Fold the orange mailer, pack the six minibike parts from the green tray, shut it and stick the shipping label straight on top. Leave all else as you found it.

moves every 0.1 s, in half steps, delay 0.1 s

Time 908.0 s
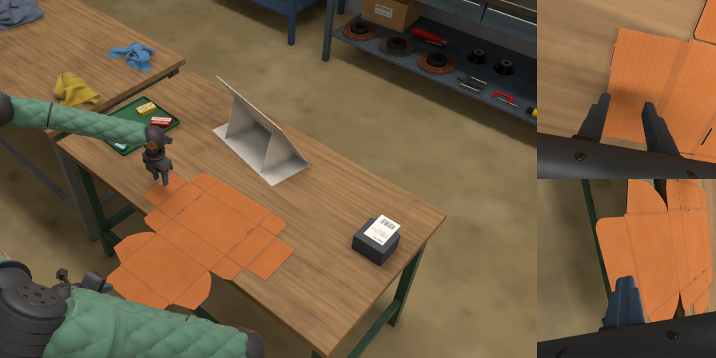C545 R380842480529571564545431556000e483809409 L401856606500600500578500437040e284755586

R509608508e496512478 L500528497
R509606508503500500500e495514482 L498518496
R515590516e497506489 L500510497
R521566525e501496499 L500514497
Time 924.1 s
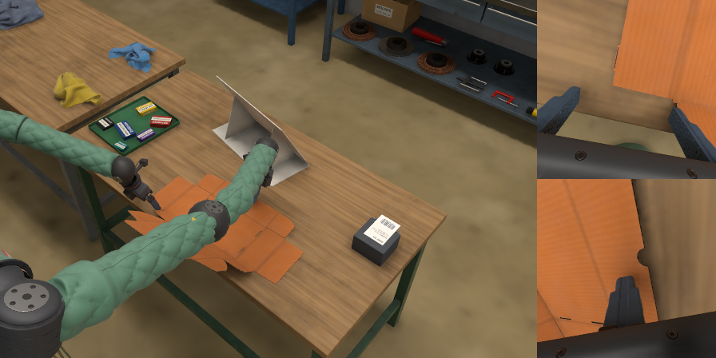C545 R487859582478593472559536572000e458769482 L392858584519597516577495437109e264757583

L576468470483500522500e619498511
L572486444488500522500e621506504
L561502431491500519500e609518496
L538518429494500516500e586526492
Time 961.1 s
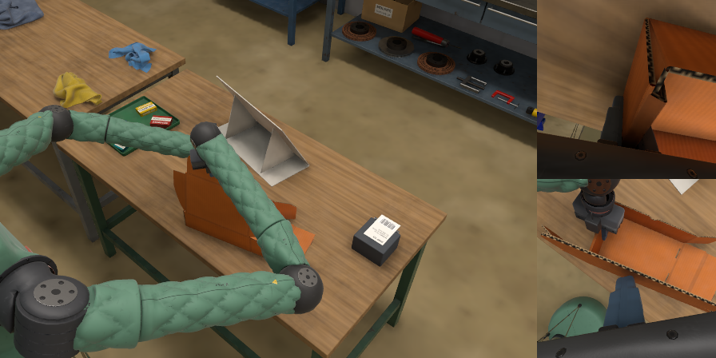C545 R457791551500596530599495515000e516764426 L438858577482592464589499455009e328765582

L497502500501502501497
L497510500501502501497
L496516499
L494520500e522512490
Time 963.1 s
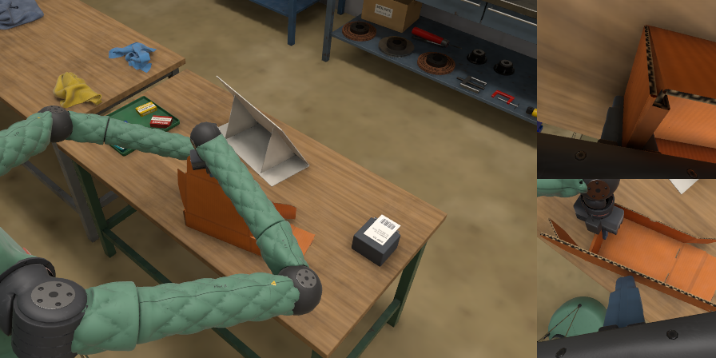C545 R457791551500595530599495515000e516764426 L438861578484593468589500454009e329766582

R524500414500502500506 L495512493494500503500
R525510404496506502517e524498414 L497508494496500502500
R521528400492516506500 L498502493499500501500
R515546403485526511520 L500498494
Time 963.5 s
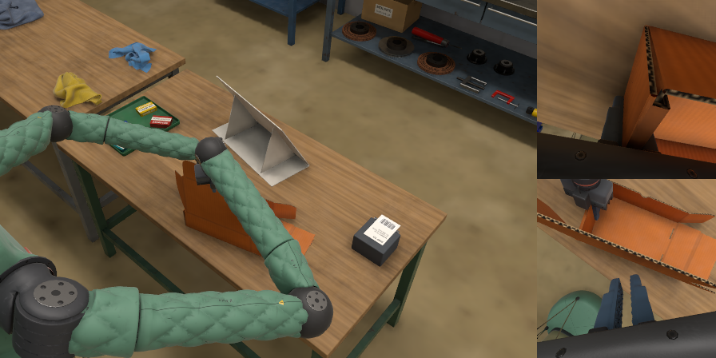C545 R463793533500596528599496512017e520764411 L438861578484594469589500455009e328766582

R510560406482530514500 L501494496500504500500
R508562408482532514514 L500492500500508500500
R512562413484530512500 L502490504500520500500
R519564420482530511515 L506492508500530500500
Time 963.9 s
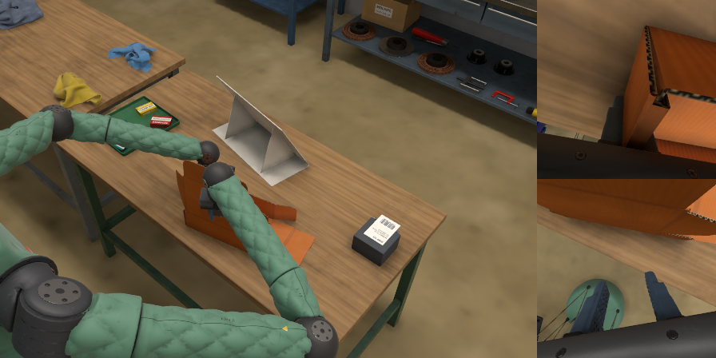C545 R465804516497598519600505493045e522767394 L439860577483594469588500452009e329765582

R528564431481532512500 L510498509500532500500e555496488
R537566439482532514514 L509506508500528500500
R547564451484530512500e497508456 L505504507499516499500
R556564459482530511513e497506465
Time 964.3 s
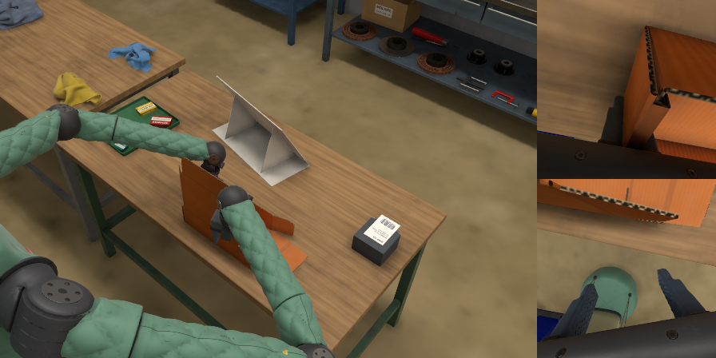C545 R473820499490599506593512466074e521771379 L441861579477594474574500433009e335763581

R561558472484528512500e496508478
R566556479485528511514
R571556481485528511500
R573558480485528511508
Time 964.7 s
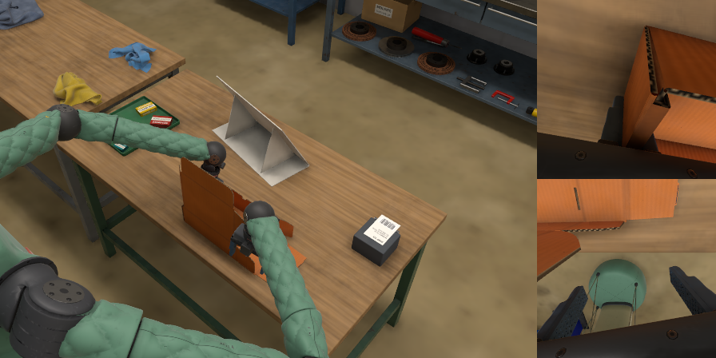C545 R486833494482598497583514446101e521771371 L441861580477594474574500433009e335764581

R562550483486524509500
R546538488489520506500
R525520493494512503500
R508504497
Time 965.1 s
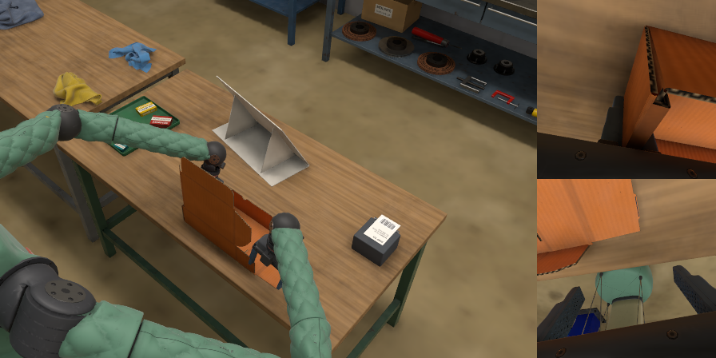C545 R498842491474596492573514433110e520773369 L441861580477594474574500433009e335764581

hold
hold
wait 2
R496498502 L496500499
R494498503 L494500500
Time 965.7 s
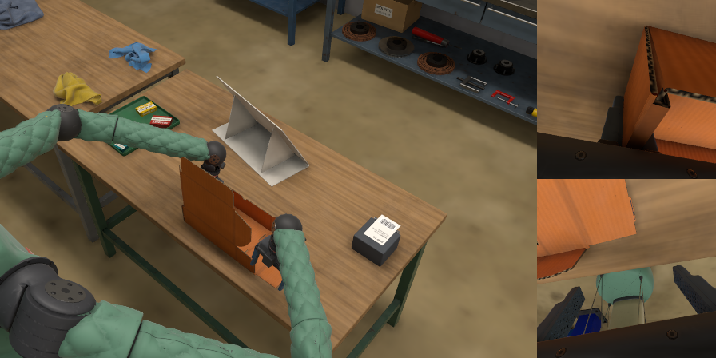C545 R500843490474596492571514431110e520773369 L441861580477594474574500433009e335764581

hold
hold
hold
Le528498493
Le532478497
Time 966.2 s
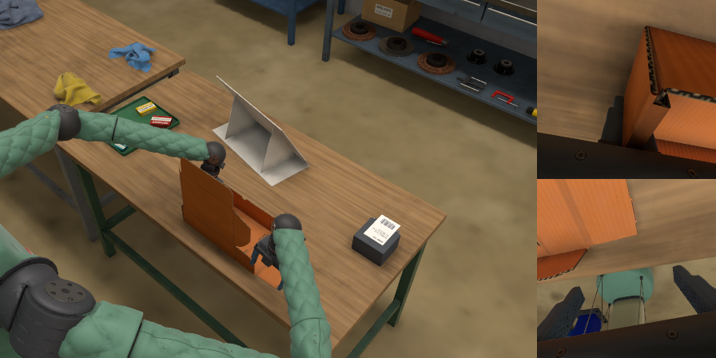C545 R499843491474596492571514431110e519774369 L441861580477594474574500433009e335764581

Le541464500
Le540464498
Le544462497
Le539470495
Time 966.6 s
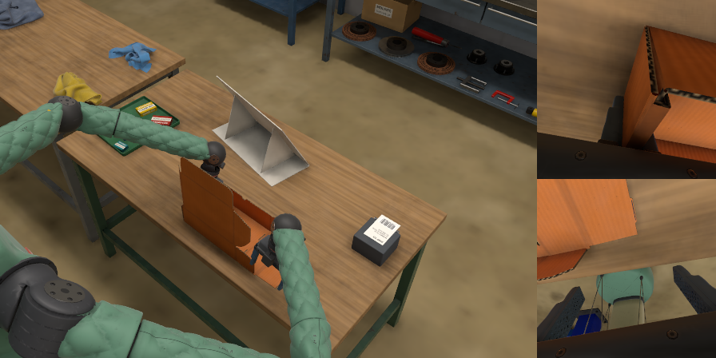C545 R499843491474596492571514431110e519773369 L441861580477594474574500433009e338755582

hold
hold
hold
R496496499
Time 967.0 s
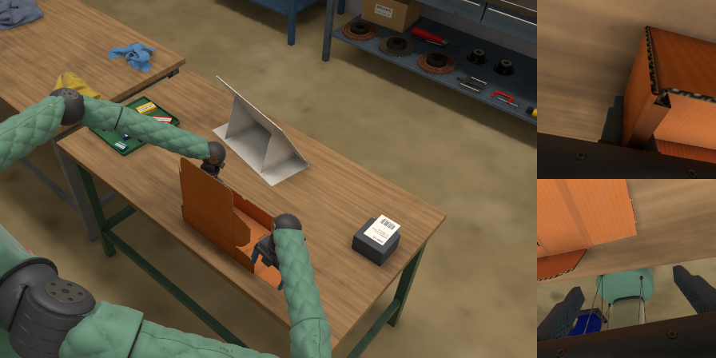C545 R499843491474596492571514431110e519774369 L441861580477594474574500433009e341749583

hold
R499502499
R497526497 L497502497499500501500
R496552496501500499500 L498504496500500500500
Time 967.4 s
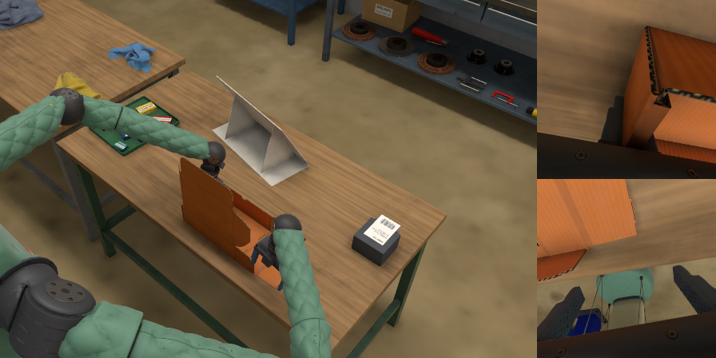C545 R499844490474596492571514431110e519774369 L441861580477594474574500433009e341749583

R489566503
R482564514500500497500 L498504496
R472544537499500499500e488532557
R474520552494500503500
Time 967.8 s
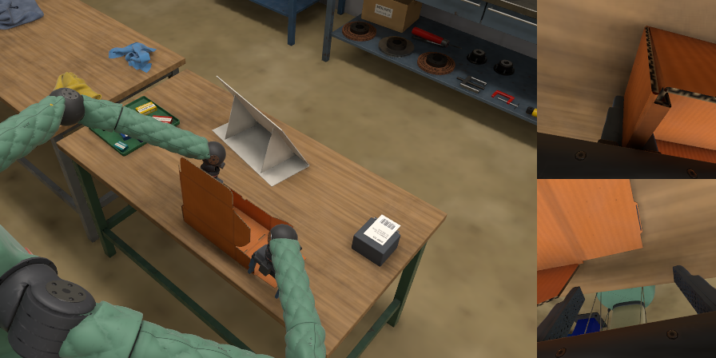C545 R497858492475597492572513431110e517779371 L441861580477594475574500433009e341749583

R496502561485498511500
R521498563477498514500
R523494573473500518500 L498504496
R506494576475500518500
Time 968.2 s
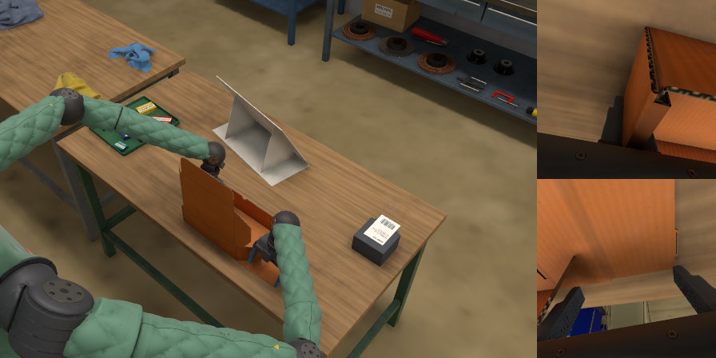C545 R497859503469593483571511431109e515783388 L441861580478594475574500433009e341749583

R477494576481500515500
R448494572484500512500
R424494550488500510500e466518588
R412496528489500509500e470520562
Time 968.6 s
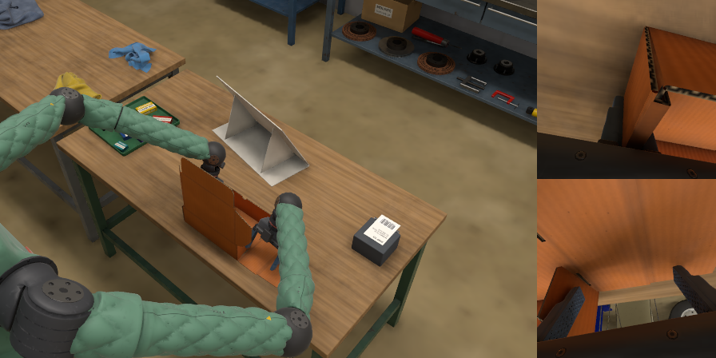C545 R494859519458585469570509429109e510787411 L442861580478594475575500433009e341749583

R422496505492500506500e477520534
R443496494496500504500e484518518
R481488494501502501500
R514480499507502495500
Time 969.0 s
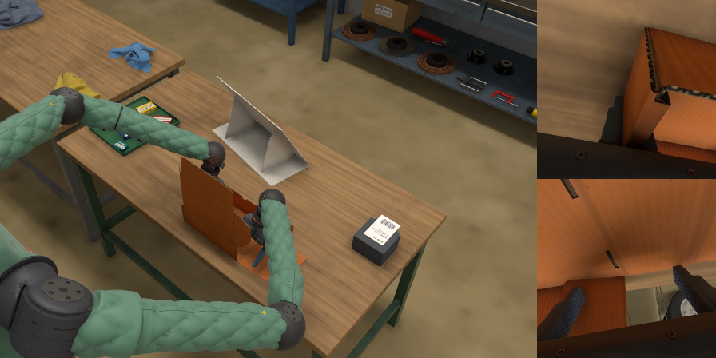C545 R478858522453581464570509429109e507790417 L441861580478594475574500433009e341749583

R545462504512500490500
R564446507516500485500
R578434509520500483500
R586434513522500482500
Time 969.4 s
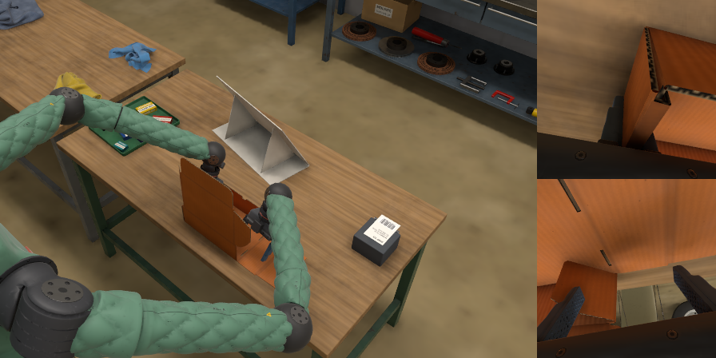C545 R489850523460587472570510429109e510786413 L441861580478594475574500433009e341749583

R586448527522500482500
R585468540519500485500e508470524
R583482551518500486500
R583490557516500485500
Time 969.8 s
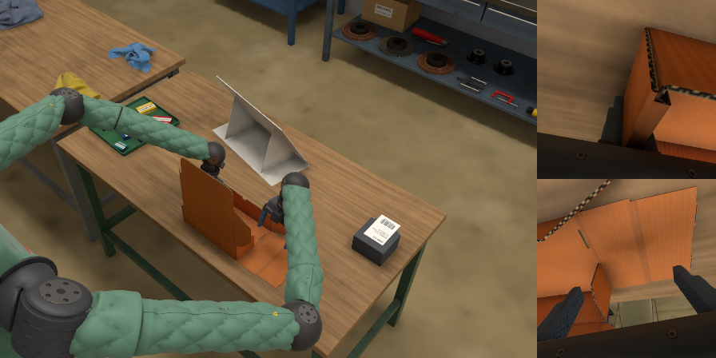C545 R507841530471595486571512431110e515778410 L441861580478594475574500433009e341749583

R579498559515500487500
R579502559516500488500
R560522544512502490500
R541544529510502492500
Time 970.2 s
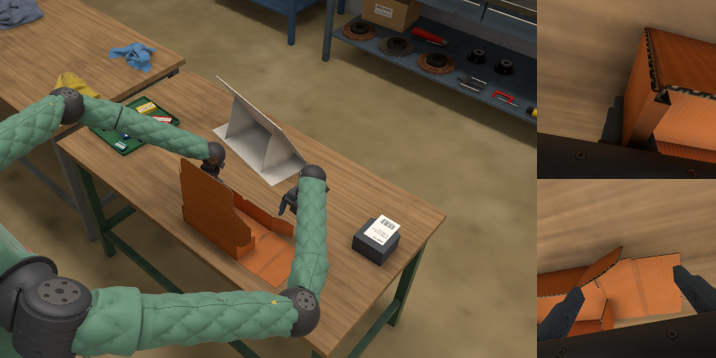C545 R525842542479598497572513432110e514775418 L441861580478594475574500433009e341749583

R518570513e476524541
R503580500e476528532
R493566475
R486538450500500497500
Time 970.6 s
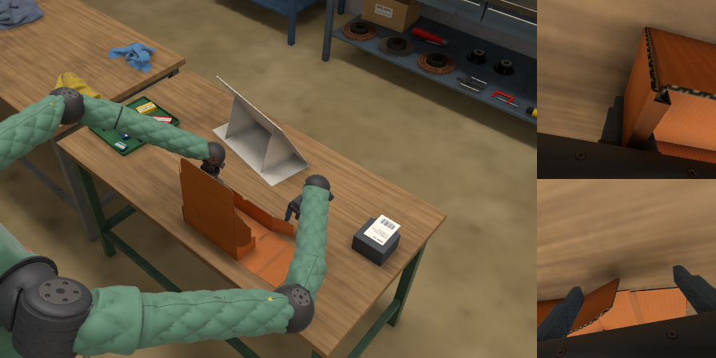C545 R528856544480598499572514432110e511779422 L442861580478594475574500433009e341749583

R468512431498500496500
R446496432496498496500 L496504496497502503500
R427490450494498495500
R411490476493498493500
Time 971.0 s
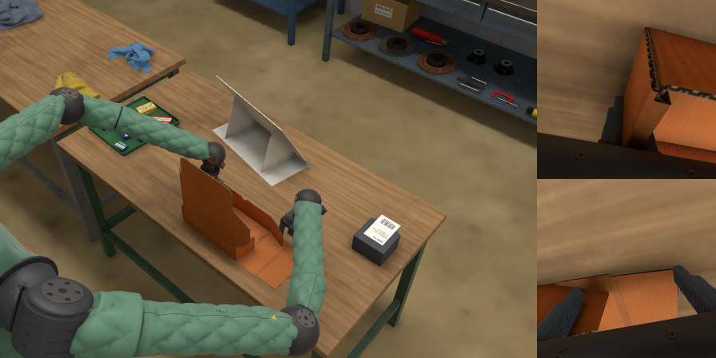C545 R521859531484599497573510432110e513781409 L441861580478594476573500432009e341749583

R410490513493498493500e487508535
R418490542494498495500e481506569
R439492566494498495500
R461496578494498495500
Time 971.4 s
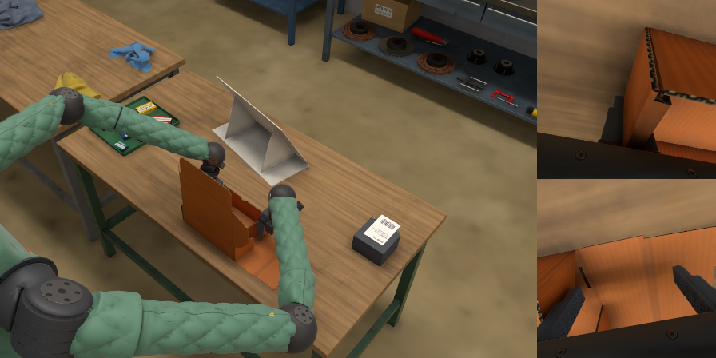C545 R504858534488599493574504433109e513782411 L441861580478594476573500432009e341749583

R483496572496500496500
R500494551497500497492
R509488517501500499500
R512476487507500501467
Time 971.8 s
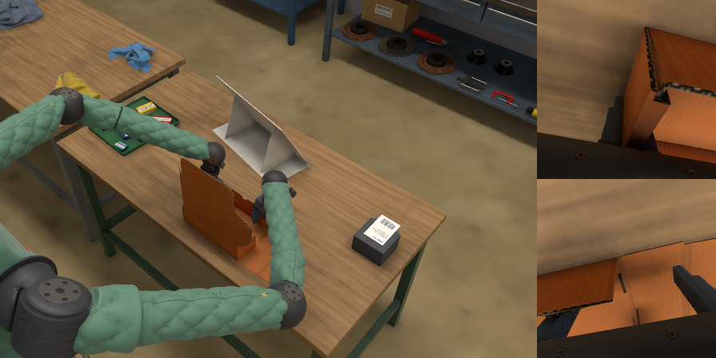C545 R501858547491599490574500433109e507783426 L442861580478594475574500433009e341749583

R522456455514502505500
R531442433517502508460
R540440420522502509460e538482396
R543450415523502510460
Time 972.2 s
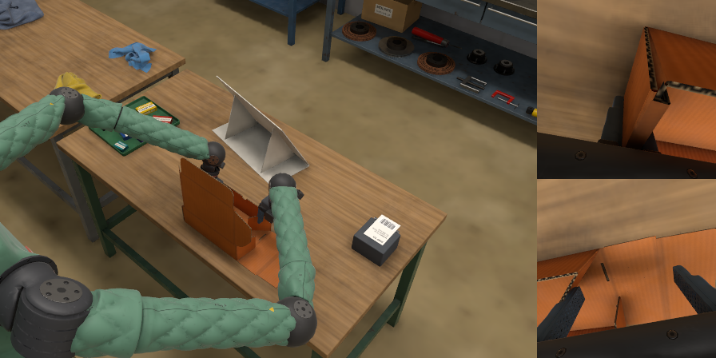C545 R506848538487599500574509433104e512781414 L441861580478594476574500433009e341749583

R545468412519502512460
R548486406518502513460
R550500407518502513460
R552508407518500513468
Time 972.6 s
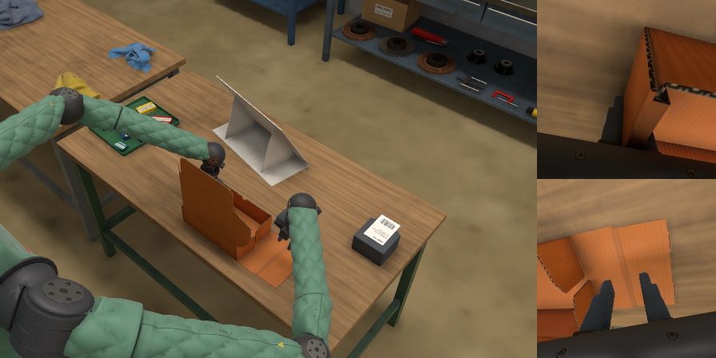C545 R516843519479597515571525435022e518777388 L441861580478594476574500433009e341749583

R543508420515500511500e501492419
R533506438512500508500
R517502464507500504500
hold
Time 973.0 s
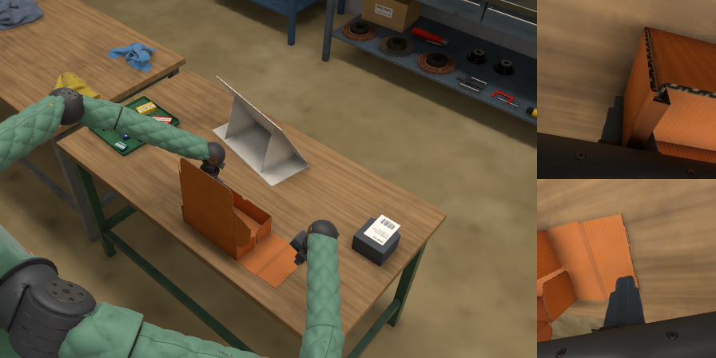C545 R525845503473593524569537438000e519775368 L441861580478594476574500433009e340749583

hold
hold
R497526500500500503500 L497500497491500495500
R496556499503500506500 L497496497488500486500
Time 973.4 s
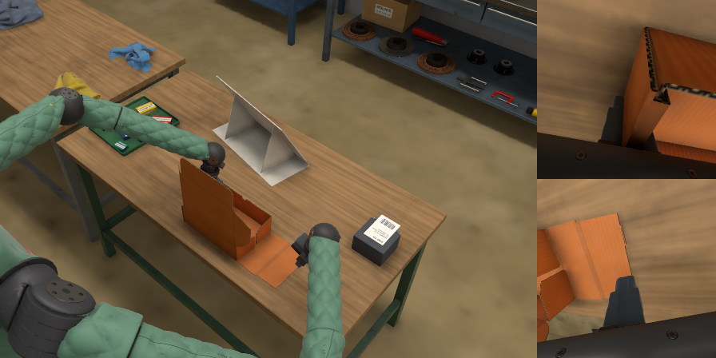C545 R525846503473593525569537438000e519775365 L441861580478594475574499433009e341749583

R493570502506502505500
R492564503504502504500 L496496499496500496500
R482540511503500503500
R471514523
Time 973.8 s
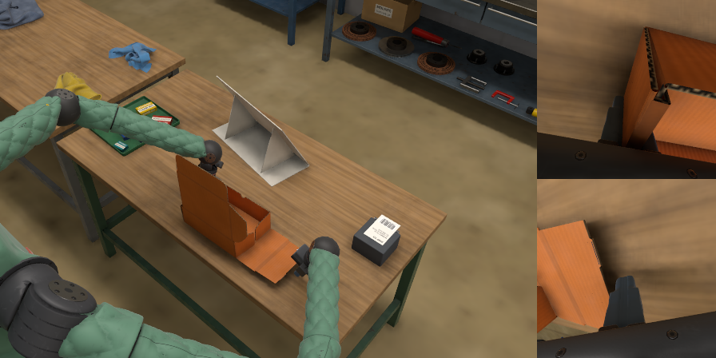C545 R524860504469591527567542439000e516781366 L441861579484594471573492433009e337751584

R469488526503500503500
R471470523506502505500e500504524 L497498500500500500500
R466458526507500507500 L500498497506500505500
R458454535507500507500 L504500493509500511500
